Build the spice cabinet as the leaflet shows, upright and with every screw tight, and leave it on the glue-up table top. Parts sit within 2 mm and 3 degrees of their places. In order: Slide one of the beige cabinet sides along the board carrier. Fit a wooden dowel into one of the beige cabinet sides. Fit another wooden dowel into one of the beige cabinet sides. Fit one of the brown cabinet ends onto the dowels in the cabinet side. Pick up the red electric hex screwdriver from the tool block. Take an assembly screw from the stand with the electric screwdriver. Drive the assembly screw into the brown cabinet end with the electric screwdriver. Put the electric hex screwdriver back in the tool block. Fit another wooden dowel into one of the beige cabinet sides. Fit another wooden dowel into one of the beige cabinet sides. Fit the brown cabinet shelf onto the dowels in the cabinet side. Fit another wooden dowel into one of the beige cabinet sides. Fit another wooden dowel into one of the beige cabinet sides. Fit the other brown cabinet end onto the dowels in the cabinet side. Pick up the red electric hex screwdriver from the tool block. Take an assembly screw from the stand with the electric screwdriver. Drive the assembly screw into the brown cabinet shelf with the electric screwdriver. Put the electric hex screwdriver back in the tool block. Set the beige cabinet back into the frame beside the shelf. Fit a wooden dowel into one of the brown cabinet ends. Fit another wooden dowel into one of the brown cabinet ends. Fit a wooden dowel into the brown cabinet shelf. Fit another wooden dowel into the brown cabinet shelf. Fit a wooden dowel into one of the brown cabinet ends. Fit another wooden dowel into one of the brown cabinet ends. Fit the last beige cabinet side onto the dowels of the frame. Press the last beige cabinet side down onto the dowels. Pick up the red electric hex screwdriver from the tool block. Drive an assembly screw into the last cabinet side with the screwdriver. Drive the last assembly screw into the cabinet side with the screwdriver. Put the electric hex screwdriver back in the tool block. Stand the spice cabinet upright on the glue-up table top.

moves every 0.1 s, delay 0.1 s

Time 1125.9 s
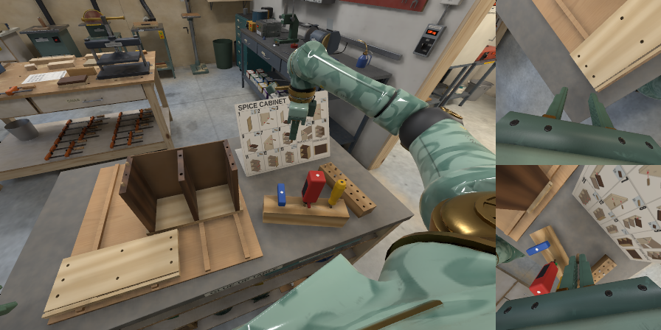C545 R531588372501600501523499597006e586552331 L372619272479592533577536448040e376565182 E470545

R449478489
R448484489500500501500
R446488488e457493512
R445493488e455497509
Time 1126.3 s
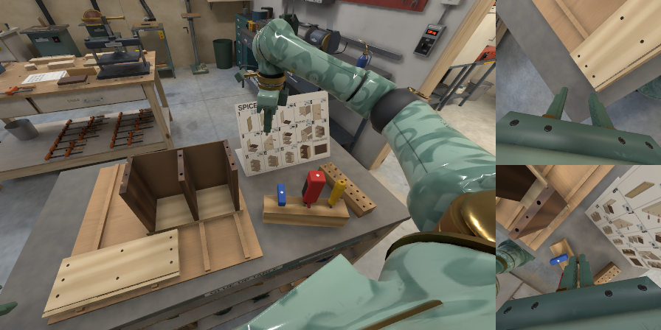C545 R509580368501600501523499597006e569547337 L372619272479592533577536448040e376565182 E470545

R446498488e454499506
R445502488
R445504489500500501500
R446505489
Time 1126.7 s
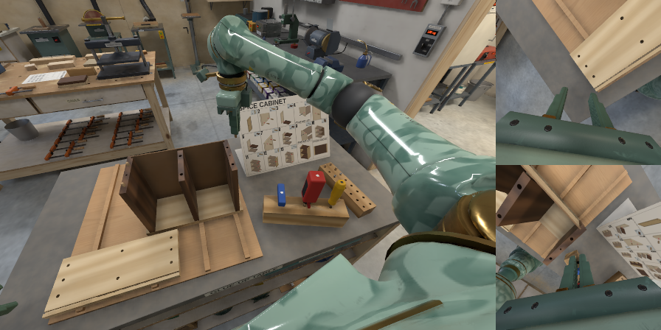C545 R488579363501600500523499597006e554546339 L372620272479592533577536448040e376565182 E470545

R445506489
R445506489e447504488
R447506489e448504484
R457505490e458502484
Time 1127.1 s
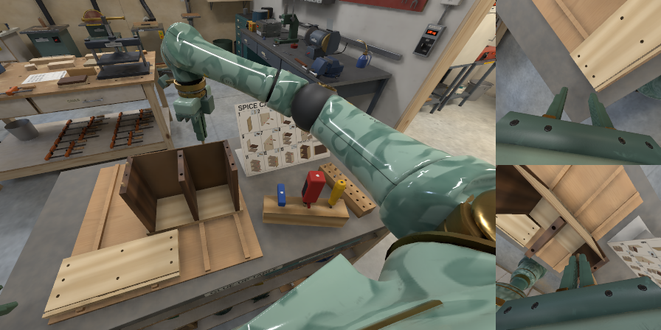C545 R462582358501600500523500597006e526546335 L372620272479592533577536448040e376565182 E470545

R469504493
R485502497
R496501500
hold
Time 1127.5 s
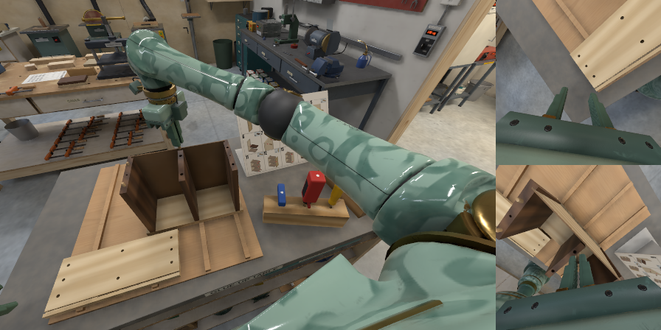C545 R451583355500600501523499597006e518546331 L372620272480592533577536448040e376565182 E470545

hold
hold
hold
hold
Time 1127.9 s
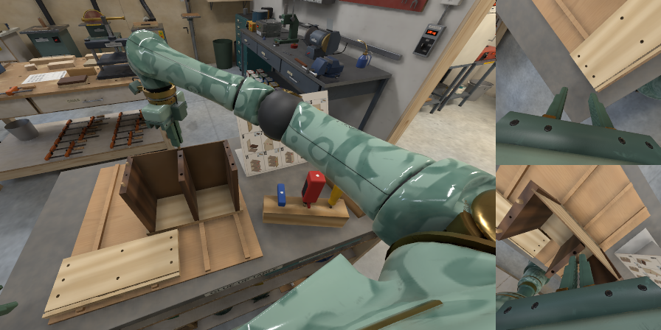C545 R451583356500600500523500597006e518546331 L372620272480592533577536448040e376565182 E470545

hold
R501502499
R500504498
R500504497
R500504496
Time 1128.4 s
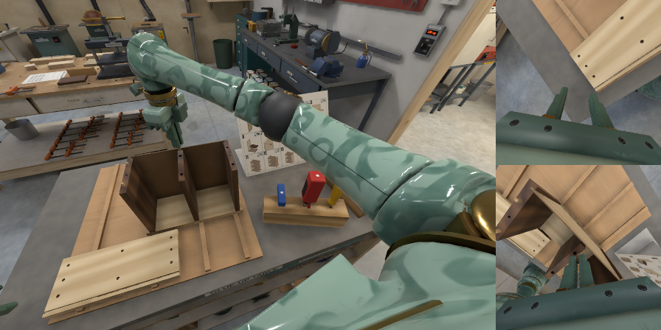C545 R451585355500600500523500597006e518547331 L372620272480592533577536448040e376565182 E470545

R501505497
R501505498
R500505498
R500505497500499500500
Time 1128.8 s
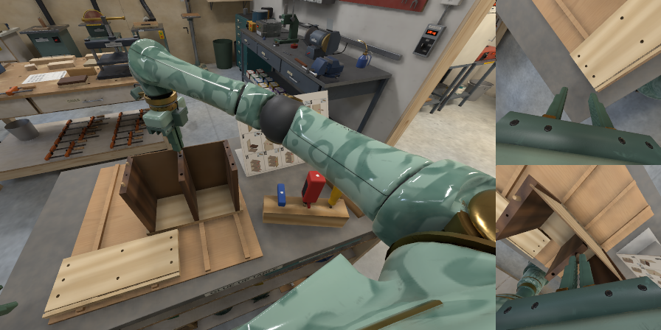C545 R451587354500600500523500597006e518549331 L372620272480592533577536448040e376565182 E470545

R500505498
R501505499
R501505500
R500506501
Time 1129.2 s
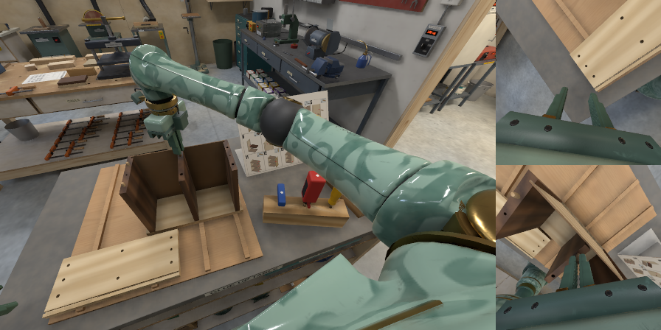C545 R451589354500600500523500597006e519550331 L372620272480592533577536448040e376565182 E470545

R500507501
R500509501
R500510501
hold
